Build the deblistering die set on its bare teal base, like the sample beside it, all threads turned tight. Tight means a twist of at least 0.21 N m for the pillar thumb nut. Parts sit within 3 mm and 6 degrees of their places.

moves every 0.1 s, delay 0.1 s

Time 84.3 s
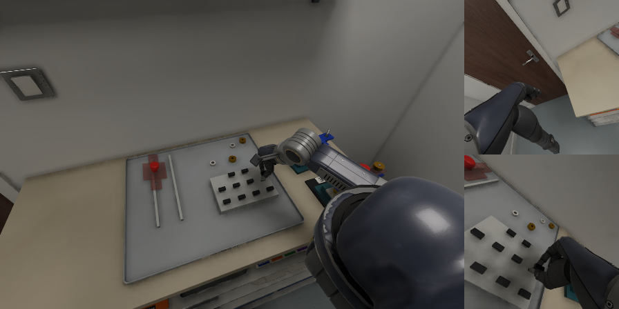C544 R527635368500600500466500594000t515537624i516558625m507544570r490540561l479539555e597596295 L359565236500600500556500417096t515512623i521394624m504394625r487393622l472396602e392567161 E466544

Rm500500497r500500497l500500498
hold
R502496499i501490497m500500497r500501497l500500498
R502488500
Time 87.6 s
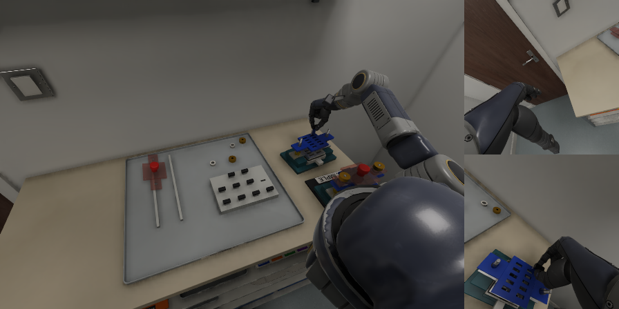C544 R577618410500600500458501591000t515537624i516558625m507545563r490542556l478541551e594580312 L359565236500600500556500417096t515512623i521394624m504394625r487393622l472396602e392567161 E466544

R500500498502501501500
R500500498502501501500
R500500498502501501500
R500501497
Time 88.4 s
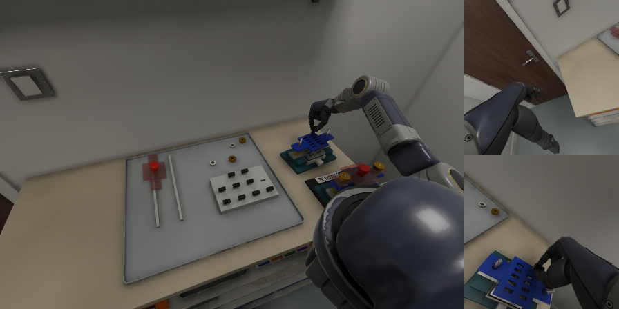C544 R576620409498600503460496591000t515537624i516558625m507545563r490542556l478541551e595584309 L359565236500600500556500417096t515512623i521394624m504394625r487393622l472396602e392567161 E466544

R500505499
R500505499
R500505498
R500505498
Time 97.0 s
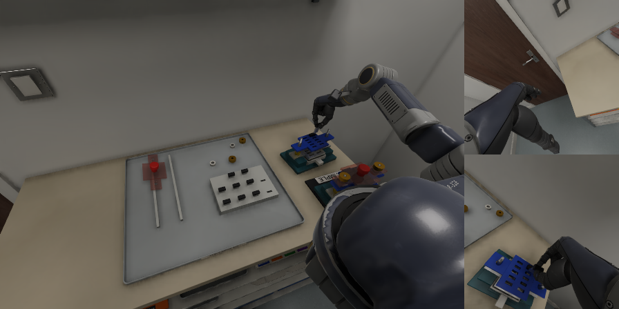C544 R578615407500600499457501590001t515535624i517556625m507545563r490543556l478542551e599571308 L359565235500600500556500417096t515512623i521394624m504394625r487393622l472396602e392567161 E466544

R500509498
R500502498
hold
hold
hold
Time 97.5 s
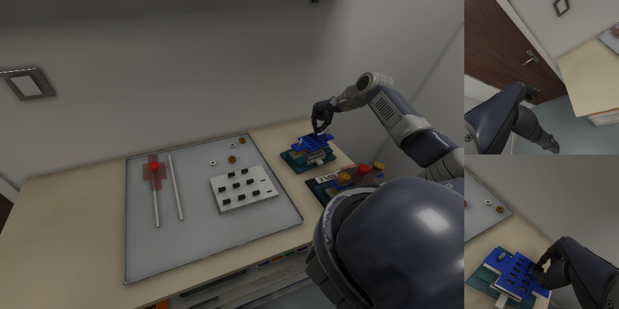C544 R578618407500600500457500590001t515535624i517556625m507545563r490543556l478542551e599573308 L359565236500600500556500417096t515512623i521394624m504394625r487393622l472396602e392567161 E466544

hold
hold
R499498499
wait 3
R501500498501501500500
hold
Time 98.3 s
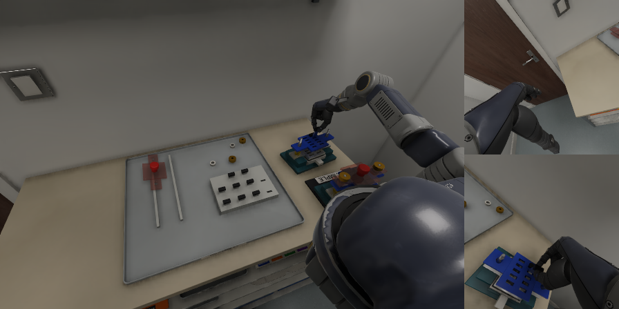C544 R577618407500600500457500590001t515535624i517556625m507545563r490543556l478542551e599573308 L359565236500600500556500417096t515512623i521394624m504394625r487393622l472396602e392567161 E466544

R501500498500502500500
R501501499500502500500
R501501499501502500500
R501501499e502497497
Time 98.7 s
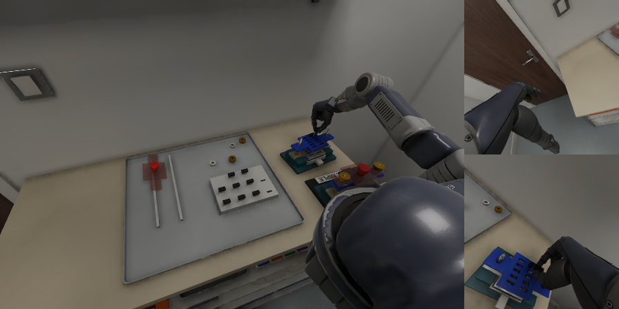C544 R578618407500600500459500591001t515535624i517556625m507545563r490543556l478542551e599573307 L359565236500600500556500417096t515512623i521394624m504394625r487393622l472396602e392567161 E466544

R500502498500501500500t503511497i501490497e501497499
R500503499
R500505499
R500505499
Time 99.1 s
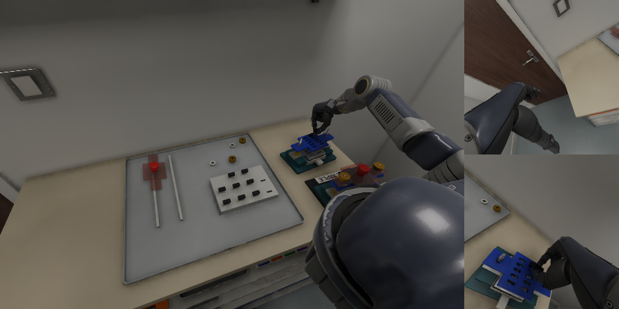C544 R578620407500600501460499592000t517536624i516557626m507545563r490543556l478542551e599573307 L359565236500600500556500417096t515512623i521394624m504394625r487393622l472396602e392567161 E466544

R501506499
R501505499
R500505499
R500505499
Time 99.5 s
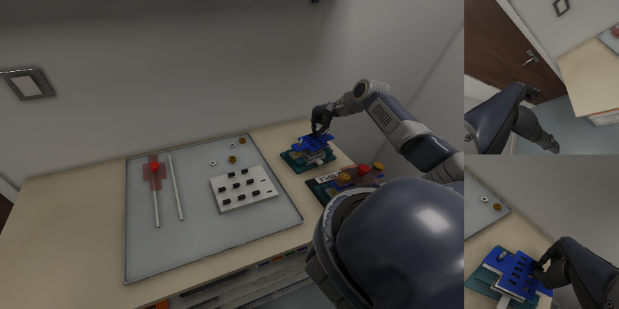C544 R578622407500600501460499592000t516535624i516557626m507545563r490543556l478542551e599575307 L359565236500600500556500417096t515512623i521394624m504394625r487393622l472396602e392567161 E466544

R500503499
R500501499
hold
hold
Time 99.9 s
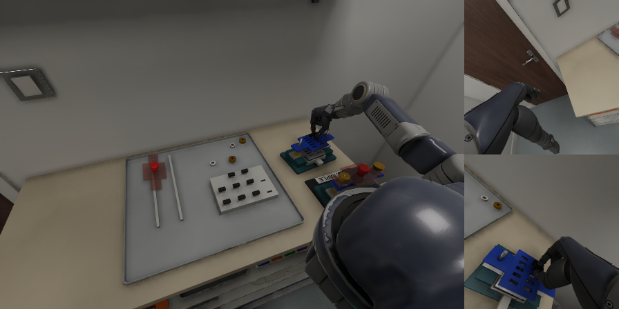C544 R578623407500600501460499592000t516535624i516557626m507545563r490543556l478542551e599576307 L359565236500600500556500417096t515512623i521394624m504394625r487393622l472396602e392567161 E466544

Rt500508498i501491497
Rt500503499i500497499
Rt500499500i500501500
R500499499
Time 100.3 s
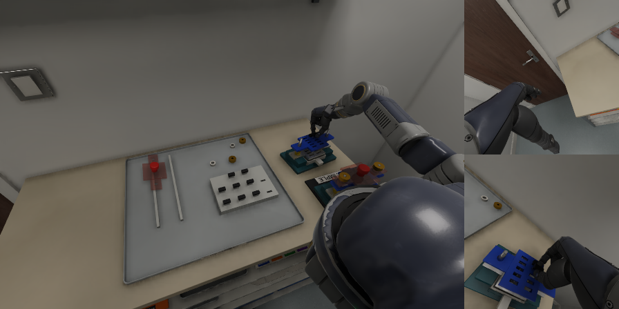C544 R578624407500600501460499592001t516535624i516557626m507545563r490543556l478542551e599576307 L359565236500600500556500417096t515512623i521394624m504394625r487393622l472396602e392567161 E466544

R500492499t501499500i500502500
R498483498t501498500i500503500
R490475494t500493500i499508500m500500502r500499502l500499501
R479473489500501500500t499494500i499507499m500498504r500498504l501498503e506482494
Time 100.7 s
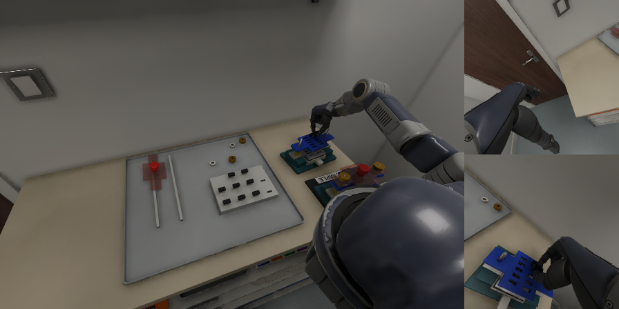C544 R577619406500600501460499592005t516533624i516560626m507545563r490543556l478542551e600573306 L359565236500600500556500417096t515512623i521394624m504394625r487393622l472396602e392567161 E466544

R468477484t499497500i499504499m500499508r500499503l501498505
R460485479500501500500m500499504r500499506
R455492478500501500500
R454496478500502500500m500500502l500500502e502491498
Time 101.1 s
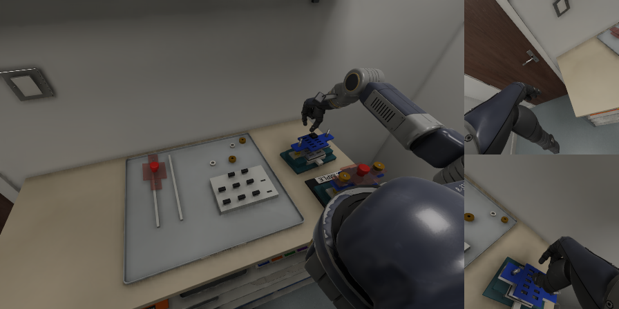C544 R562611399501600501462499592011t516528624i515565625m507544569r490541561l479539556e602567304 L359565236500600500556500417096t515512623i521394624m504394625r487393622l472396602e392567161 E466544

R455501478r500500502e499490503
R455504478499501501500r500500502l500500502e497494506
R455506478499501501500m499500502e496496508
R456510478m499500502r500500502l500500502e493500512
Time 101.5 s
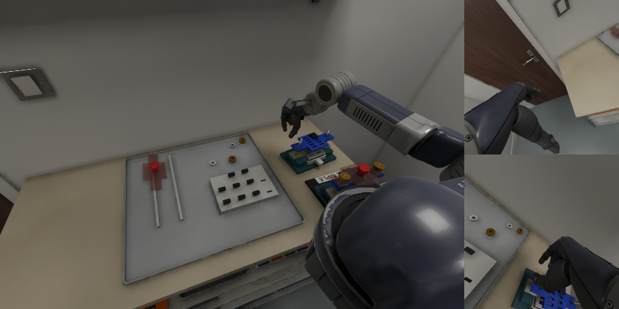C544 R542611390501600500464500593011t516529624i515565625m507544571r490541565l479539558e601564306 L359565236500600500556500417096t515512623i521394624m504394625r487393622l472396602e392567161 E466544

R456513479500502500500m500500502r500499501e491502515
R457516479m500500502e487504519
R459519480500501501500m500500502e486509519
R462524481500501501500e485513519
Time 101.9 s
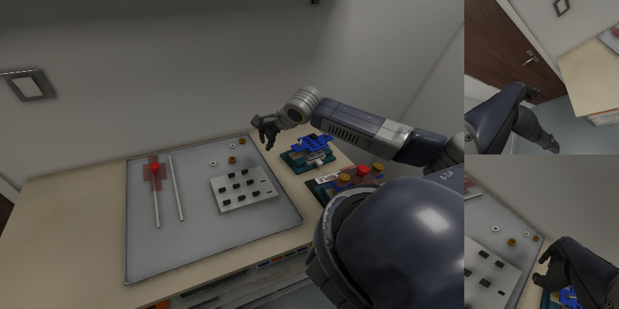C544 R523619381501600500466500594011t515529624i515565625m506543573r490540566l478539559e597567313 L359566236500600500556500417096t515512623i521394624m504394625r487393622l472396602e393568161 E466544

R471528485
R480529490500501500500
R490525494
R498518498
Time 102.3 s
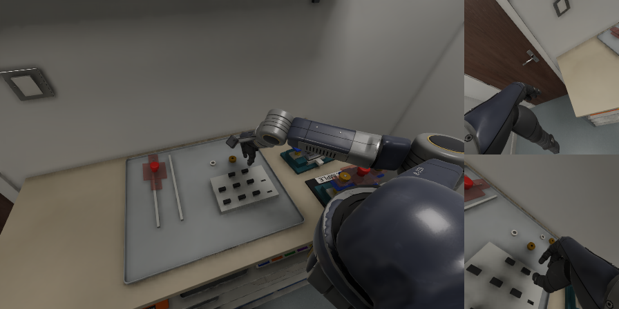C544 R511630376500600500467500594011t516529624i515565625m506543574r490540566l478539559e592574318 L359565235500600500556500417096t515512623i521394624m504394625r487393622l472396602e393567161 E466544

R501509499
hold
hold
hold
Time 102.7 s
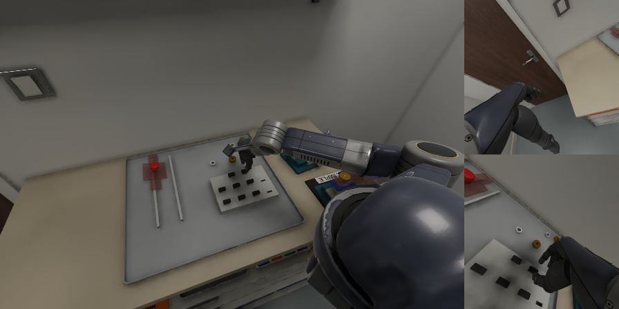C544 R511634376500600500467500594011t515529624i515565625m506543574r490540566l478539559e592576318 L359565235500600500556500417096t515512623i521394624m504394625r487393622l472396602e392567161 E466544

R501508500e499501501
R501515500
R501516500
R501513500499500501500t499504500i500497500
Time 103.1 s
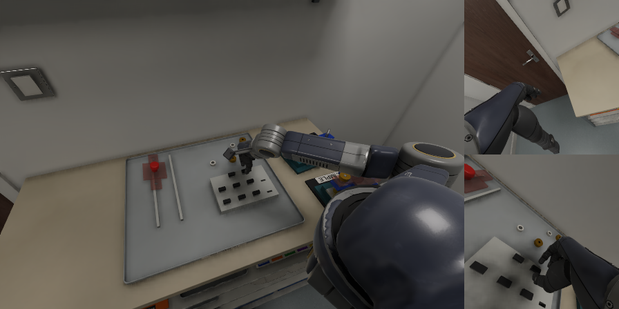C544 R511639376500600500467500594011t515529624i515565625m506543574r490540566l478539559e591578318 L359565236500600500556500417096t515512623i521394624m504394625r487393622l472396602e392567161 E466544

R501507500t499505500i500496500
R501501499500499500500
Rt500504500i500496500
Rt500504500i500496500
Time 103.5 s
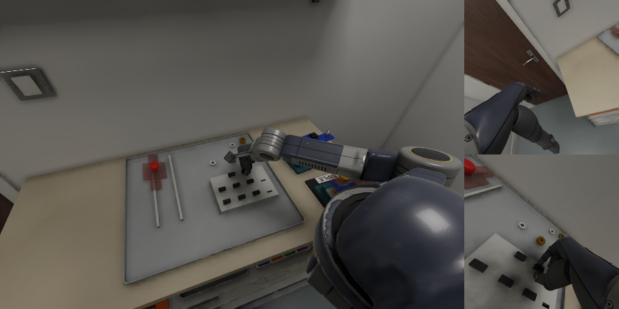C544 R511640376500600500466500594004t515534624i515561625m506543574r490540566l478539559e591579317 L359565235500600500556500417096t515512623i521394624m504394625r487393622l472396602e392567161 E466544

Rt500504500i500496500
R500499500t500504500i500495500
R500494500t500502499i500498499
R501489499t501506498i501494498m500500498r500500499l501500499
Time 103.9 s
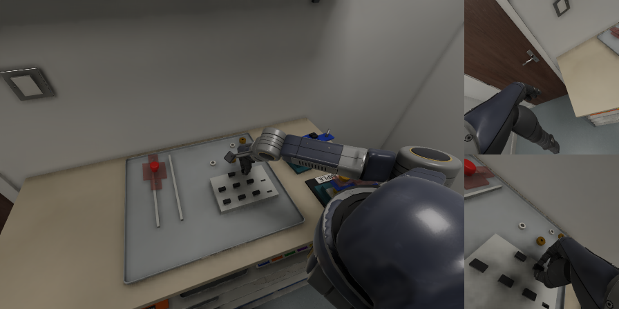C544 R511639376500600500466500594000t515536625i516559626m506543574r490540566l478539559e591578317 L359565235500600500556500417096t515512623i521394624m504394625r487393622l472396602e392567161 E466544

R501486499t502510496i502490496m500500497r500500497l501500497
R501486499t502511496i502490496
R500491499t501511496i502489496m500500497r500500497
Rm500500497r500500497l500500498
